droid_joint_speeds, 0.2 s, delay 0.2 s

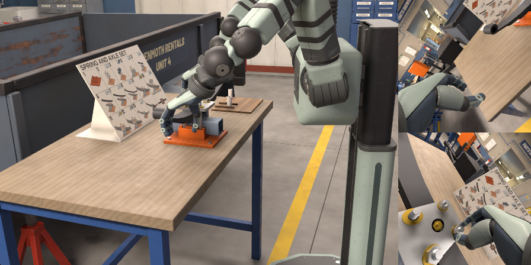R joints 147 26 44 127 50 7 2, 476 -141 940, 3 0 -100, 100 -1 3, 6, tips 11 26 104, 14 51 105, 5 38 53, -8 35 47. L joints 168 10 -44 117 -36 -22 -38, 433 379 998, 0 0 -100, -97 25 0, 40, tips 37 -22 103, 17 -75 105, 6 -75 107, -11 -74 102. Torso joints 634. Base. Camera 278 1467 1388, 10 -94 -34, -99 -10 -3

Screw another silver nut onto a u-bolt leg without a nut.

[-0.12, -0.50, 0.04, -0.40, 0.44, -0.59, 0.94, 1.00, 0.000, 0.000, 0.000, 0.000, 0.000, 0.000, 0.000, 0.000, 0.000, 0.000, 0.000, 0.000, 0.00, -0.01, 0.00, 0.01, 0.00, 0.00, 0.00, 0.50, 0.000, 0.000, 0.000, 0.000, 0.000, 0.000, 0.000, 0.000, 0.000, 0.000, 0.000, 0.000, 0.000, 0.000, 0.000, 0.00]
